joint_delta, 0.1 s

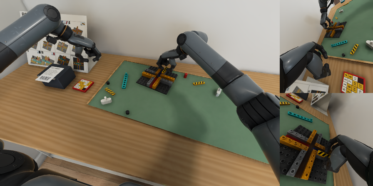R joints 72 23 -46 59 79 -66 -24, 713 20 40, -1 3 -100, 45 89 2, 4, tips 17 30 108, 25 57 109, 6 44 71, -13 40 64. L joints 36 82 -18 95 108 -75 -33, 577 378 124, 1 0 -100, -62 79 0, 7, tips 17 -30 107, 25 -63 109, 6 -44 75, -13 -40 67. Torso joints 503. Base. Camera 127 19 457, 66 16 -73, 24 -97 0

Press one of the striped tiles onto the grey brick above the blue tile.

R509501495502493491507504t500497500i500505500m500500501r500500501 Lt500500500i500500500m500501500r500500500 B500500500
